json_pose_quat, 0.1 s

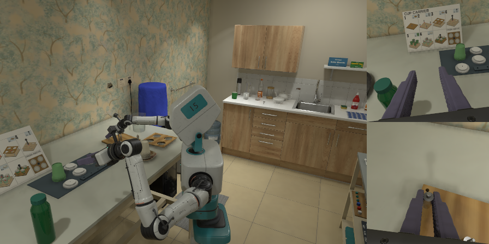R 702 -581 1132, 69 -35 -64, -46 -89 0, 17. L 539 292 1400, 83 -38 -41, -42 -91 0, 42. Base. Camera 141 1255 1920, 0 -94 -34, -100 0 2
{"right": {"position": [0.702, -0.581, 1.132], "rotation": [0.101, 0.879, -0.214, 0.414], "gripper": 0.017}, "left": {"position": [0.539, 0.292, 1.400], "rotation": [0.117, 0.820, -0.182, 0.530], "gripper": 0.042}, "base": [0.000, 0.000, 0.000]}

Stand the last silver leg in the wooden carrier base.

{"right": {"position": [0.703, -0.581, 1.132], "rotation": [0.101, 0.879, -0.215, 0.414], "gripper": 0.001}}
